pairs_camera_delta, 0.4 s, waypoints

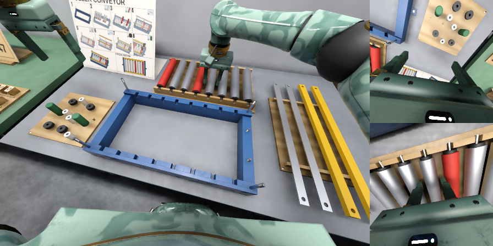R 114 -180 529, 0 55 84, -97 -19 13, 44. L -375 -203 373, 0 54 84, -100 -5 3, 110. Base. Head 3 57. Camera 401, 0 -54 -84

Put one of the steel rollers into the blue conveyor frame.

R: position x=+4 y=+3 z=+31 rotation rx=+0.2 ry=-0.1 rz=+0.1 | L: position x=+0 y=+0 z=+0 | base forward=+0 left=+0 turn_left=+0.0
